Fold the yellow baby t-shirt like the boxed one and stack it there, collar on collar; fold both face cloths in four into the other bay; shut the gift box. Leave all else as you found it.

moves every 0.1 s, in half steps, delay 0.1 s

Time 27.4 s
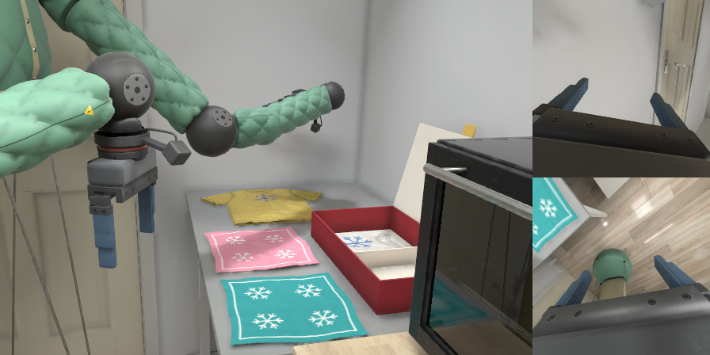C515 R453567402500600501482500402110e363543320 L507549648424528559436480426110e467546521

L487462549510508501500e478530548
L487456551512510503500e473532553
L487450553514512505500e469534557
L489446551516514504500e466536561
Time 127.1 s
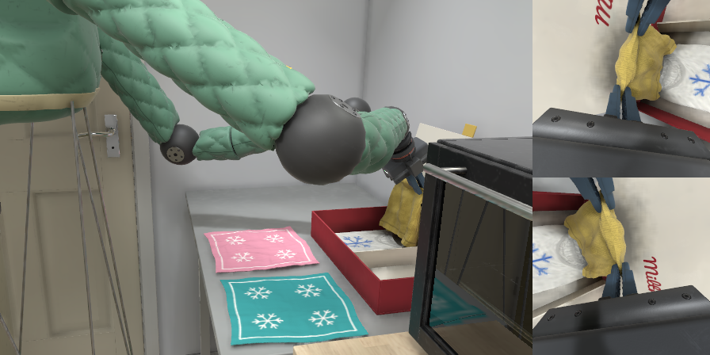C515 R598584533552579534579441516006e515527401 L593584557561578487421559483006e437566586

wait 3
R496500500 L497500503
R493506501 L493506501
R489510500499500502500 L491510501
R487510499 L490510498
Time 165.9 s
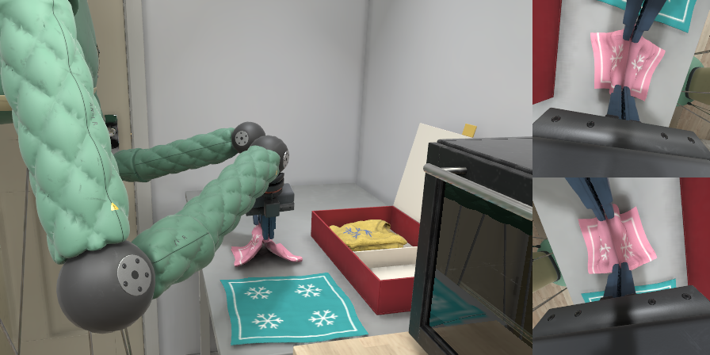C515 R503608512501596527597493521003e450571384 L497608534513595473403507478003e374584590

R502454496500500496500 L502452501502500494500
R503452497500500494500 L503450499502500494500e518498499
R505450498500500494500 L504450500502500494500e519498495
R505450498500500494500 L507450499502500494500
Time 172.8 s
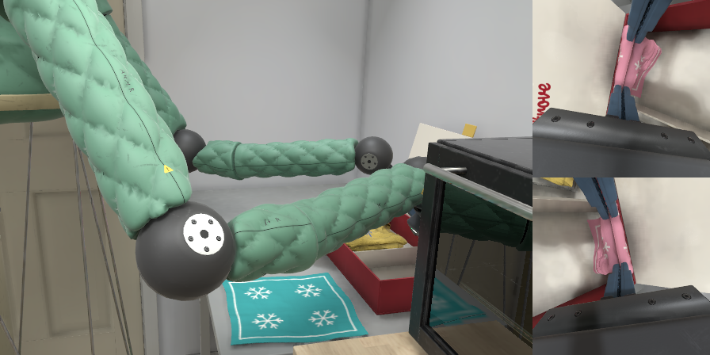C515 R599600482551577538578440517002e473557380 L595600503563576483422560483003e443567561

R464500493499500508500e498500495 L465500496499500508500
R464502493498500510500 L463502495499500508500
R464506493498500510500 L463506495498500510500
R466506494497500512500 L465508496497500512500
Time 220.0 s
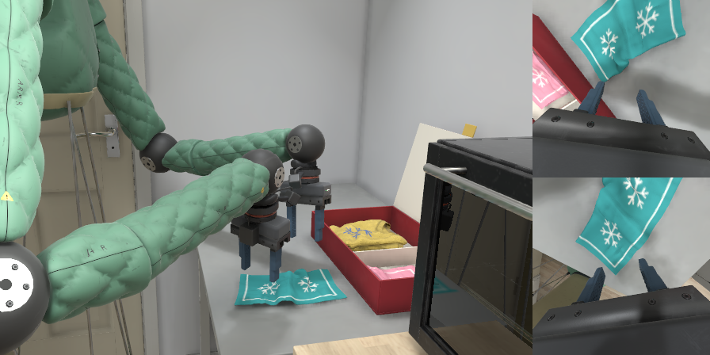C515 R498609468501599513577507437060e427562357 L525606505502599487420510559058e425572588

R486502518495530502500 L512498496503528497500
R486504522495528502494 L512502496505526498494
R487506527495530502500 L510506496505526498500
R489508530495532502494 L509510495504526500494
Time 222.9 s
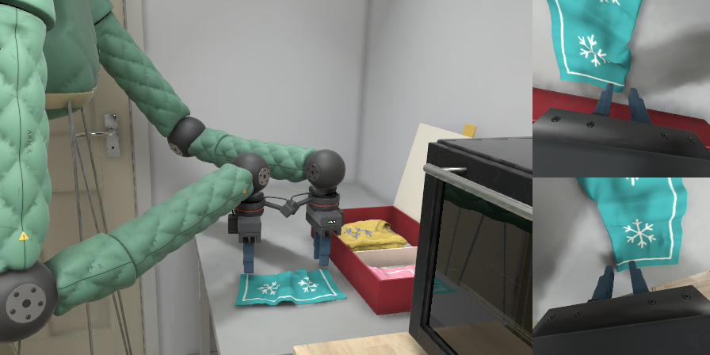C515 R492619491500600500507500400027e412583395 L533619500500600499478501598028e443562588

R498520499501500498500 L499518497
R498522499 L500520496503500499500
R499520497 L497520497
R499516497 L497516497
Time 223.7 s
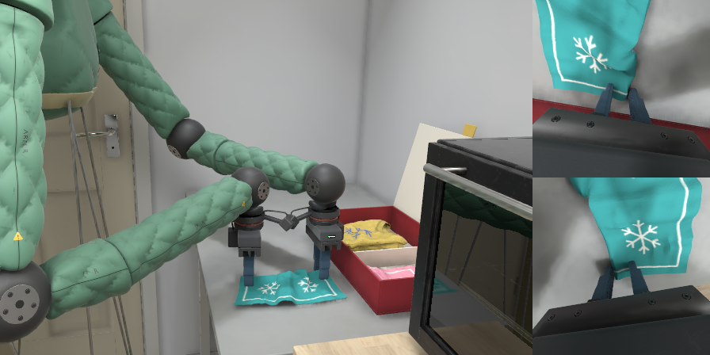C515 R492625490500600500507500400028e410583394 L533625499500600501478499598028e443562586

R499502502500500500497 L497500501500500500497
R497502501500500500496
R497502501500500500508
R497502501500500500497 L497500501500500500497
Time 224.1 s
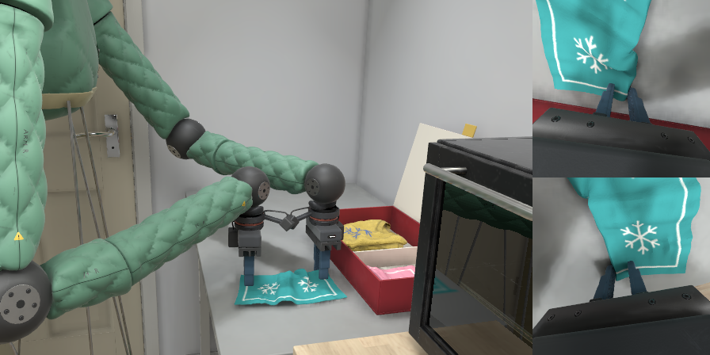C515 R492625490500600500507500400024e410583395 L533625499500600501478500598025e443563586

hold
L497500503500500500497
R497502501501500498497
L498500504500500500497
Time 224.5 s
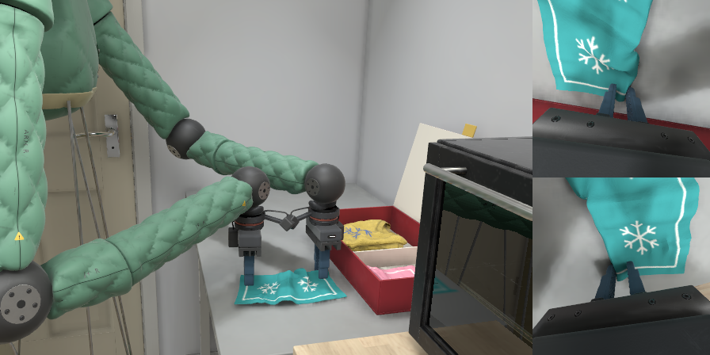C515 R492625490500600500507500400018e410583395 L533625499500600500479500598019e442563586

R497502501502500501497
L497500503500500500497
R497502501500500500497 L497500501
L497500501500500500497
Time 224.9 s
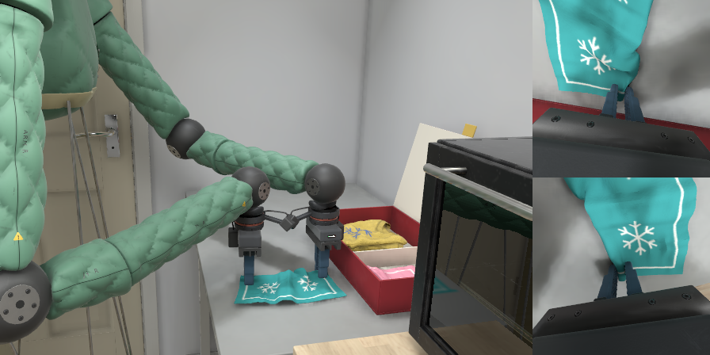C515 R492625490500600500507500400012e410583395 L534625499500600500479500598014e442563586

R497502501500500500497
L497500503500500500497
hold
hold
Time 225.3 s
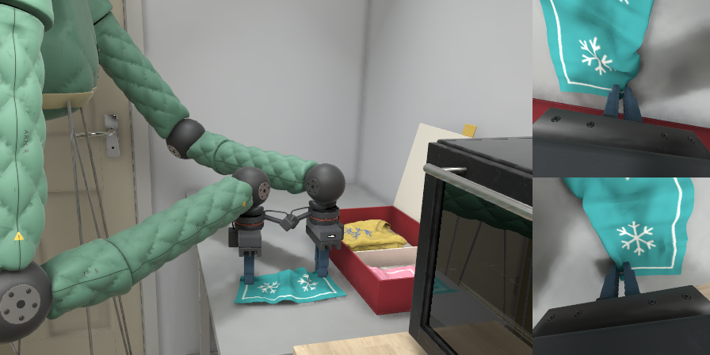C515 R492625490500600500507500400010e411583395 L534625499500600500479500598009e442563586

L497500501
hold
L497500501502500501496
L497500501500500500508
L497502503500500500497
hold
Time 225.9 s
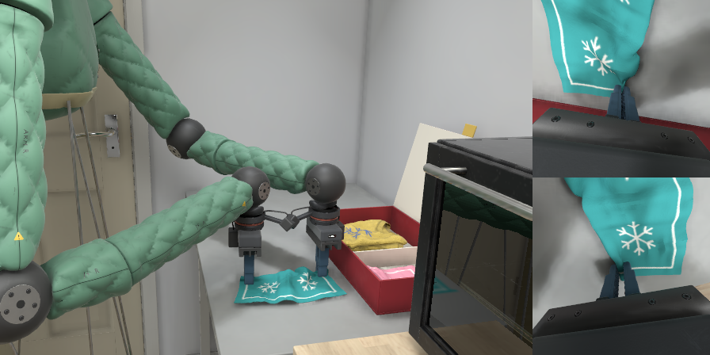C515 R492625490500600500507500400010e411583395 L534625499500600500479500598003e443562586

hold
L497500501500500500508
hold
hold
hold
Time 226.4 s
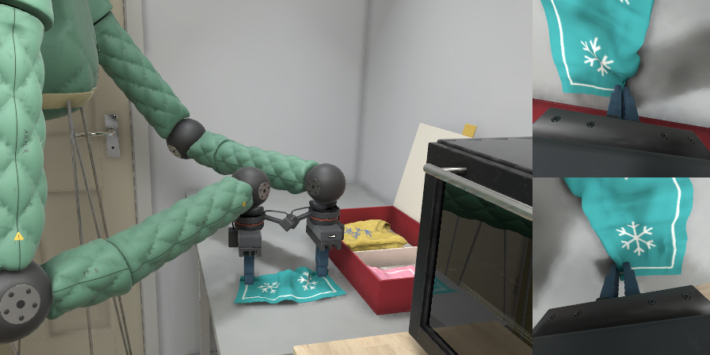C515 R492625490500600500507500400010e411583395 L534625499500600500479500598003e443562586

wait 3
R497502503501500498497 L497500501500500500504
hold
R497502501500500500497
hold
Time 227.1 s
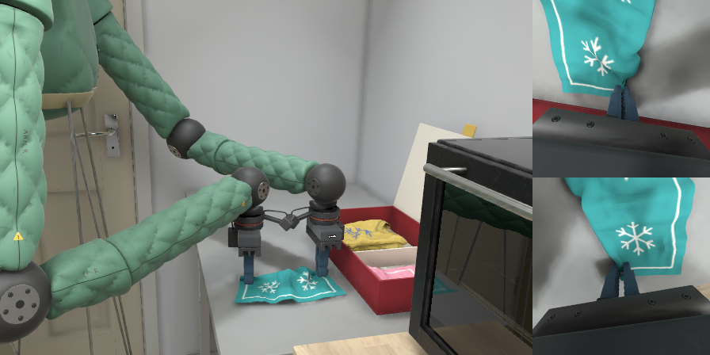C515 R492625490501600500507500400009e410583394 L534625499500600500479500598003e443562586

hold
hold
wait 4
R494492498501498498500 L498490499
R492482494 L499480497
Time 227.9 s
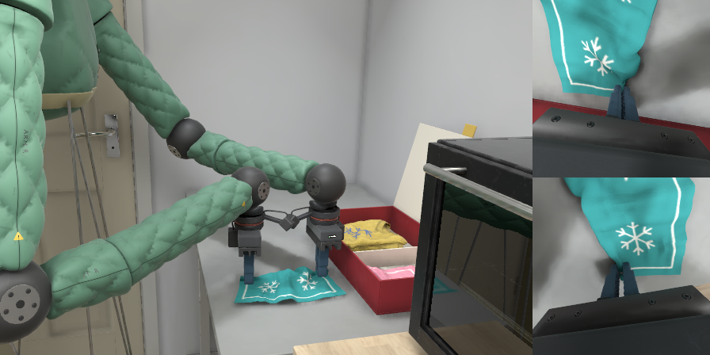C515 R492625489501600500508500400008e410583394 L534624499500600500479500598003e443562586

R487470490499496497497 L499468493498500499500
R486460488498494495500 L500460489
R485456485498494495500 L500456489496500498500
R485456483498494495497 L499454487
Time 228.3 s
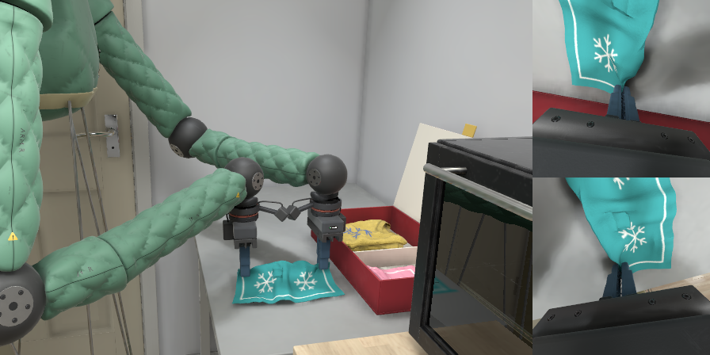C515 R490618487504600499511499401004e410581390 L534617497500600499479501598003e444561586

R485458483497496497500 L499458487498500499500
R485460483497496497500 L502460484496500498500
R489462480497496497504 L503462482e509498484
R492464477498496495500 L502462479496500500500
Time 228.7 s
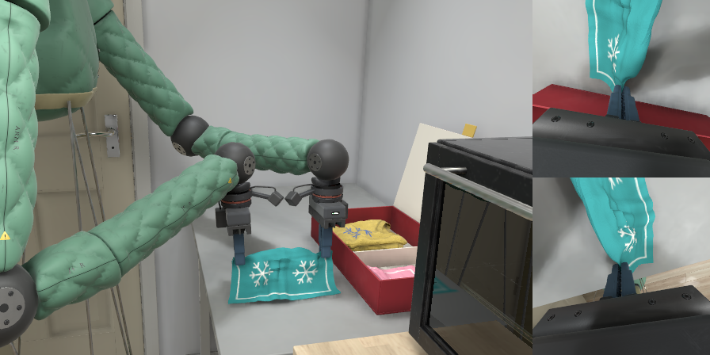C515 R487609483506600498514497401004e409579385 L535609493501600497479503598003e446560585

R493464475498496495500 L502464475
R493464471495496496500 L504464474496500498500
R493462469495496496500 L505462472
R493466469495496496500 L503464471496500498500
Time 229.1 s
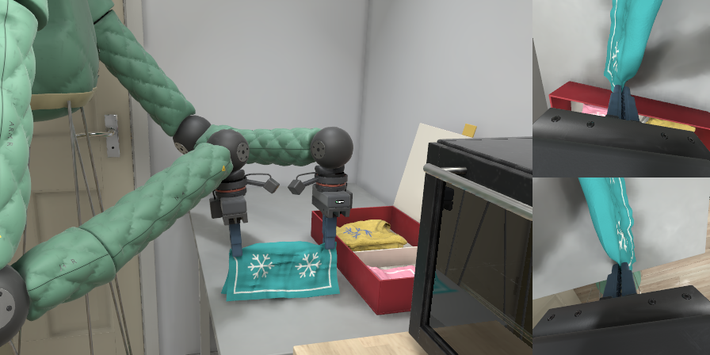C515 R486602476510599496517494402004e410577379 L536602487501600494479506598003e449559582

R494466467495496496500 L504464469496500498500
R493468469497496497500 L505468472496500498500
R495474472497496497500 L506472476496500498500
R495476476 L505476478496500498500
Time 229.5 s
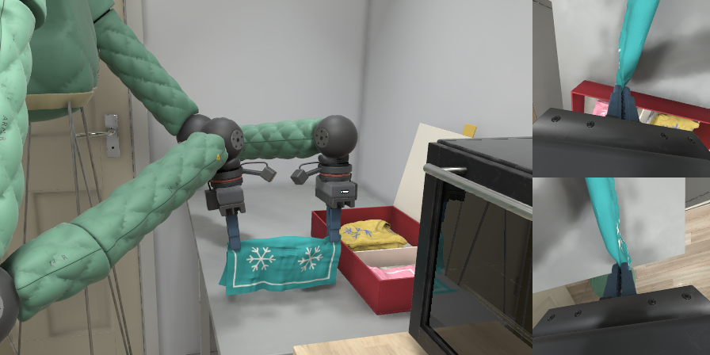C515 R486596469514599494520491402004e410573372 L537596481501600492479508597003e452558578

R494482482496498498500 L504480484
R495486487 L504486491
L503492497499498497500
hold
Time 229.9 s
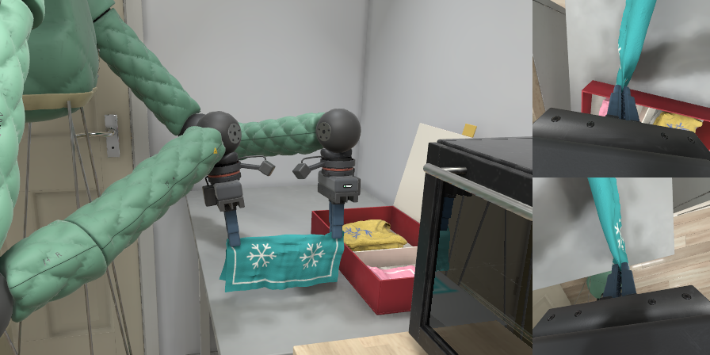C515 R486593466515599493521490403004e411572369 L537593477502600491479510597003e453557576

R495498502
hold
hold
hold
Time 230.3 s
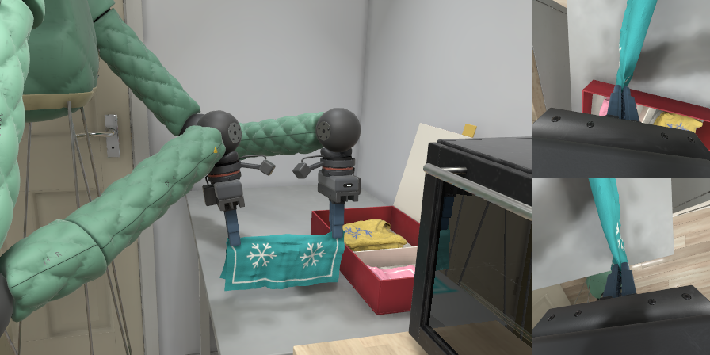C515 R486593466515599493521490403004e411572369 L537593477502600490479510597003e453558576

hold
hold
hold
hold
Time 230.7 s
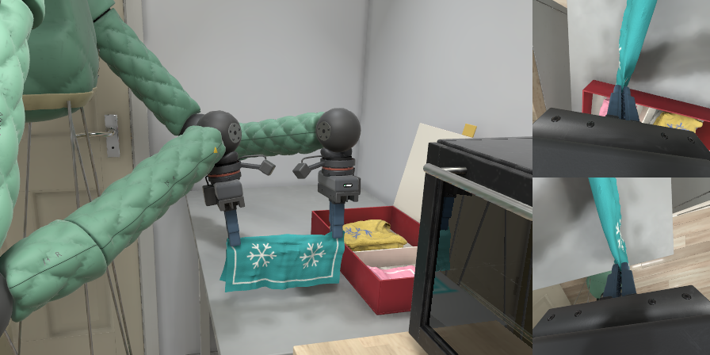C515 R486593466515599493521490403004e411572369 L538593477502600490479510597003e453558576

hold
hold
hold
hold
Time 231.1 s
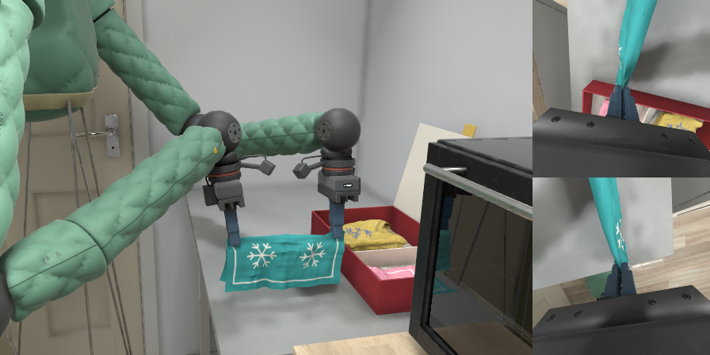C515 R486593466515599493521490403004e411572369 L538593477502600490479510597003e453558576

hold
hold
hold
hold
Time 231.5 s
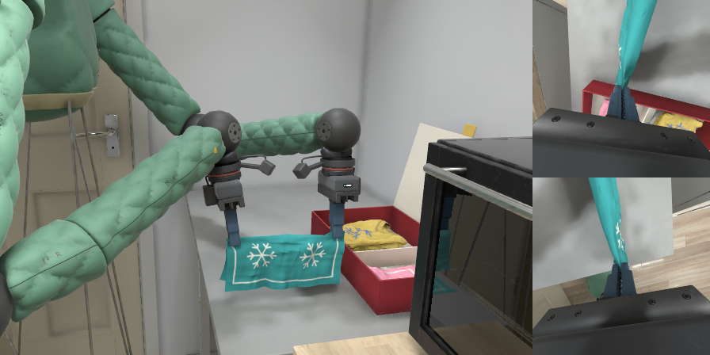C515 R486593466515599493521490403004e411572369 L538593477502600490479510597003e453558576

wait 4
R496496509 L500496511
R497494518502500501500 L499492519503500499500
R495492526504500502500e514510519 L497492527504500500500
R494492530506500502500 L493492532506500500500
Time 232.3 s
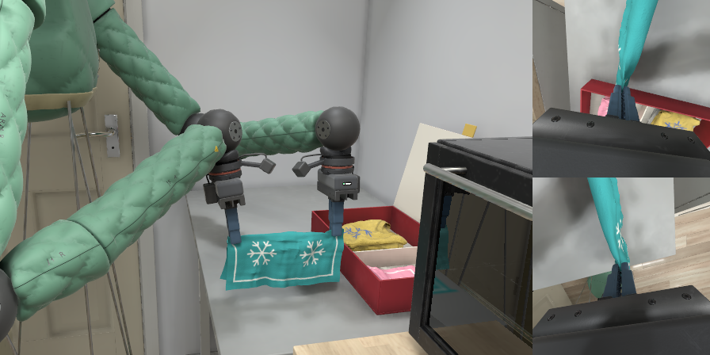C515 R486592469515599494521491403004e412573372 L537592480502600492479508597003e453557578

R492496534507500503500 L492494536506500500500
R489498537507500503500 L493496536506500500500
R487498540506500500500 L491498542508500501500
R488498545506498500500 L490498546508500501500e496498520
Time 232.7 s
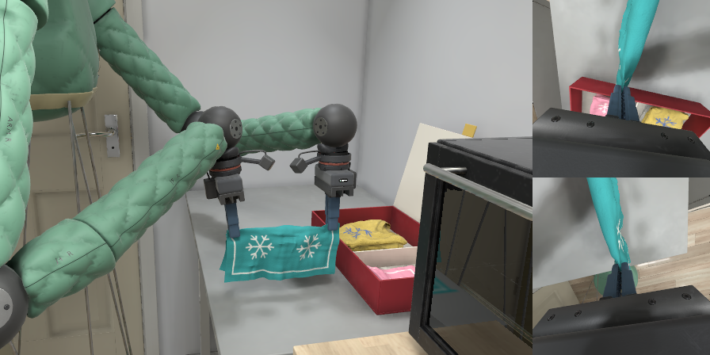C515 R485592476513599499521496402004e412576377 L536592487501600497479503598003e452556582

R486498548508498501500 L490498550508500501500
R486498548510500502500 L490498550508500501500
R487498547511500500500 L491498548510500502500
R487498547511500500500 L490498546510500502500
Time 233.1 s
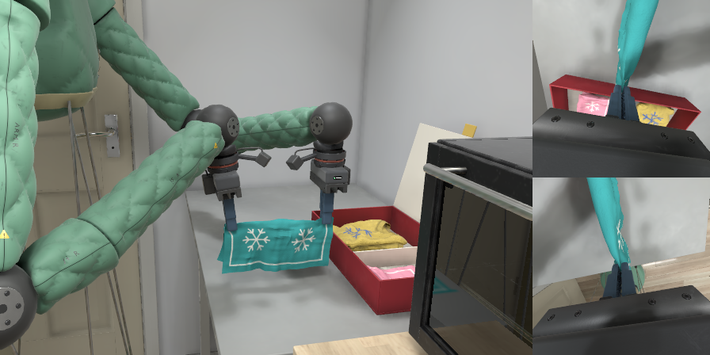C515 R483592487513599506521503402004e411579384 L533592498499600504479496598003e451556588

R487498542508500501500 L491496542509500499500
R486498538508498501500 L491498537509500499500
R489500530508498501500 L491498531508500501500
R492500520508500501500 L495498522508500501500
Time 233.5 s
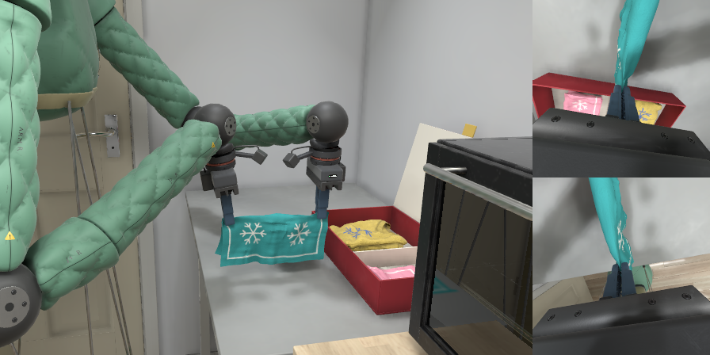C515 R481592493512599511522508403004e409581389 L532591504498600509479491597003e450554593

R493500512506500502500 L498500514506500500500
R494504508506500502500 L498504510506500500500
R495506507506500502500 L499506508
R496508505 L500508506504500500500
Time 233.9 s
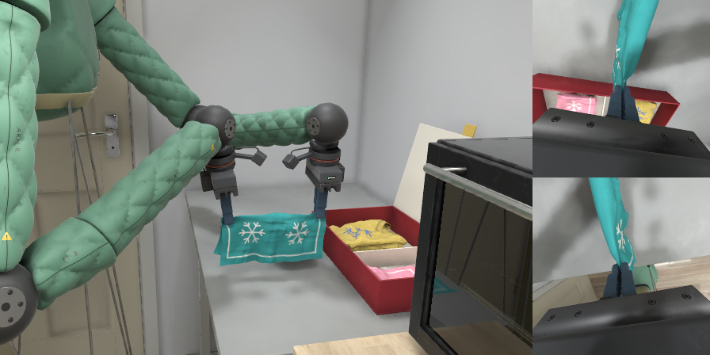C515 R481593495511598515522513403004e407581389 L532592506497599512479487597003e451554593

R497512503504498502500 L498510504504500500500
R496514498504498500500 L500512500504500500500
R498514495504500500500 L500514496504500500500
R499514493504500502500 L500516494
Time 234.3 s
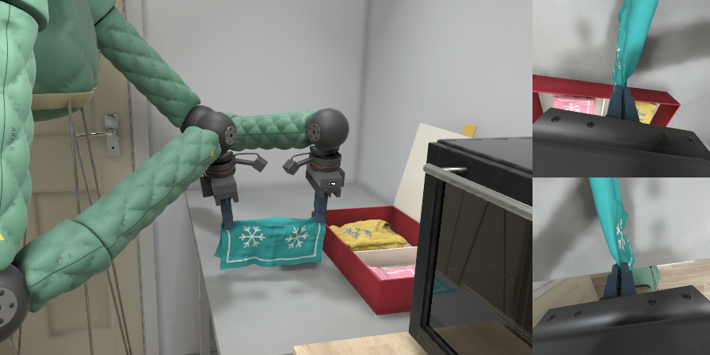C515 R481596494511598518522515404004e405580387 L532595506497599515479484597003e451554592

R498516488504500502500 L501516492504500500500
R499516487504500502500 L502514490
R499514487 L504512486
R500512485502500501500 L504512484502500501500
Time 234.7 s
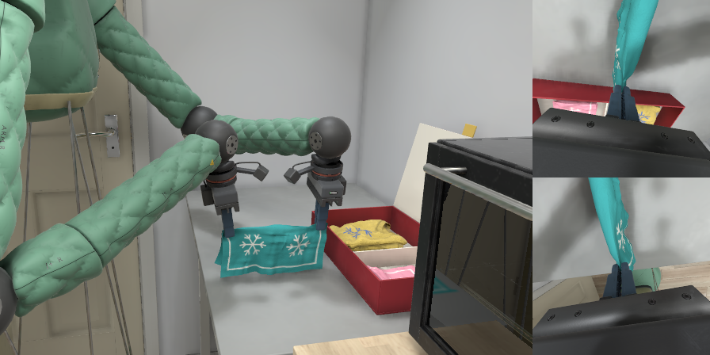C515 R482599491510597520522517404004e403579383 L532599503497598517479482596003e453554589

R501510481504500502500 L503510482504500500500
R503510477503500503500 L505508478504500500500
R501510477503500503500 L505508478
R501510477503500503500 L505510478503500499500e509502467
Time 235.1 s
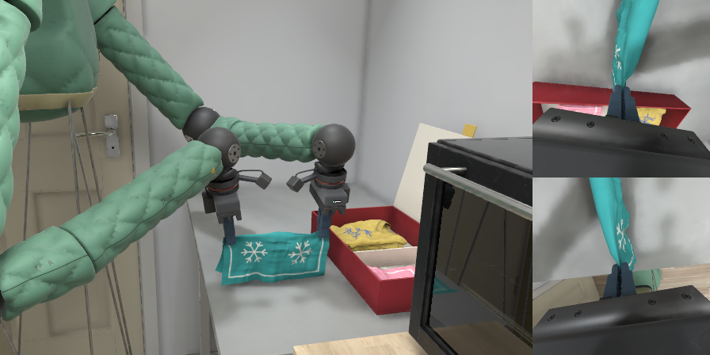C515 R483601487509597522522520404004e402577379 L533601498496598520480480596003e455554584

R500512478503498503500 L505512478504500500500
R502514479503498503500 L504514480504500500500
R502516479503500503500 L503514482504500500500
R502518479505500504500 L503516482504500500500
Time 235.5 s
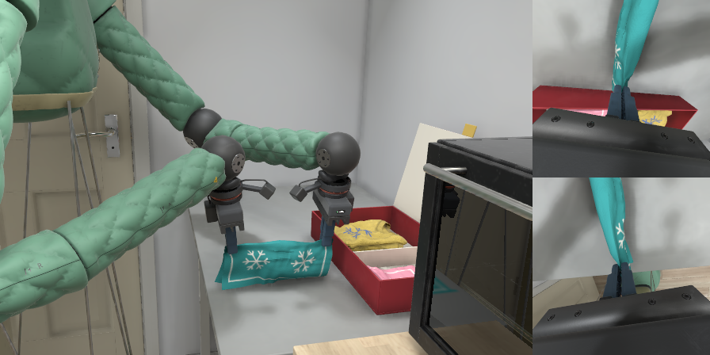C515 R484605482506597524522522405004e400574374 L534605493495597522480477595003e456554578

R500520480 L503516482504500500500
R500520480505500504500 L503518482504500500500
R501518481505500504500 L504518480504500500500
R502518479505500504500 L504518480506500500500
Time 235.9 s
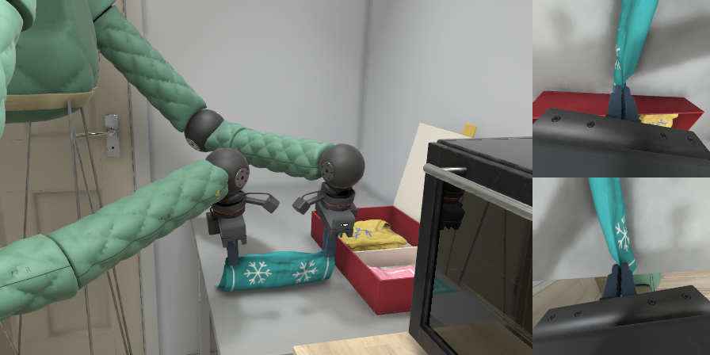C515 R485609477504596527522526406004e398572370 L536609488494596526480474594003e458554572

R502522479505498504500 L504520480506500500500
R500524478507498505500 L503520477506500500500
R501524477507500503500 L504522480506500500500
R501526477507500505500 L503522477506500500500
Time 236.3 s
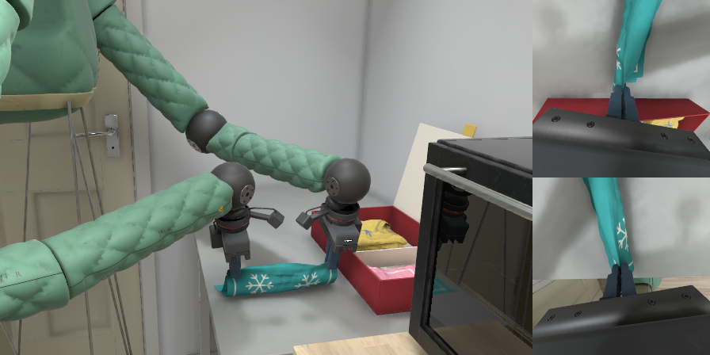C515 R486614472501595532522531407004e396569366 L537614483493595530480469593003e460553564

R502524479505500504500 L504522480506500500500
R502522479505500504500 L504520480504500500500
R500522478504498506500 L503518482504500500500
R500520480504498506500 L502518479504500500500
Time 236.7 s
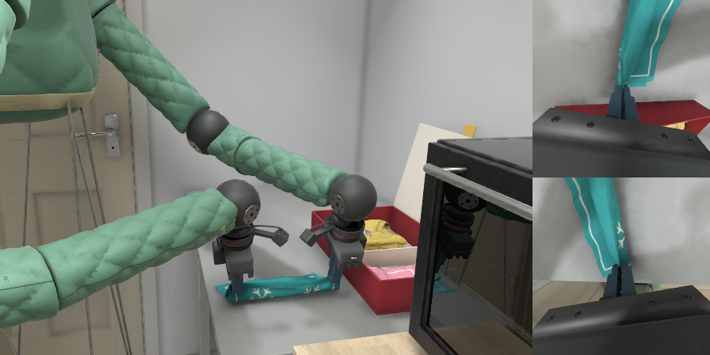C515 R487619468498594535521535409004e396567363 L538619479492594534480465591003e462553557

R502520479501500507500 L503518477
R502518479501500507500 L502516479503500499500
R500512485502498505500 L502510486503500499500
R498510488 L501508492
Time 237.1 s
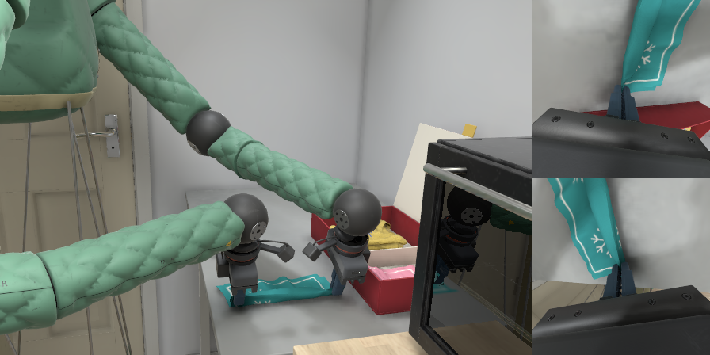C515 R488623463493593536520537409004e396566361 L539623475492593537480463591003e463552550

R498504495501500503500 L500502496
hold
hold
hold
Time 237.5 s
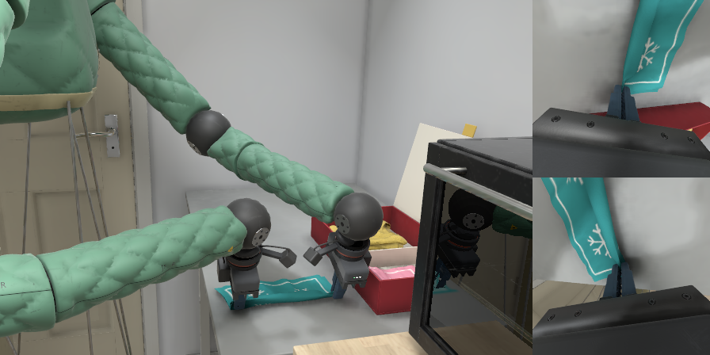C515 R488624462492593537520537409004e397566360 L539624474492593537480462591003e463552549

R497500501500500500514 L499498502500502500515
hold
hold
hold
L496496500
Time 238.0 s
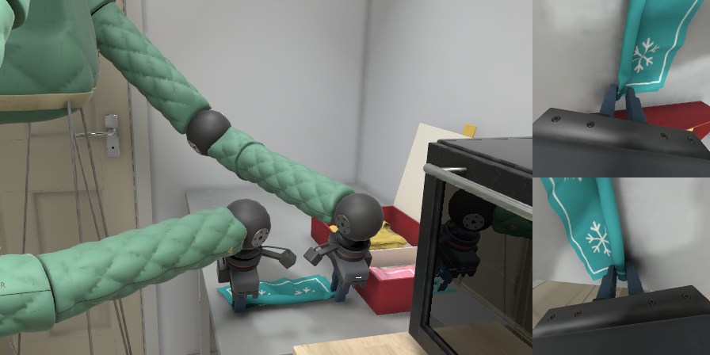C515 R488624462492593537520537409018e396566360 L539624474492593537481462591018e463552549

hold
L497496501
hold
R498498499 L498496499
R499496497 L498496495
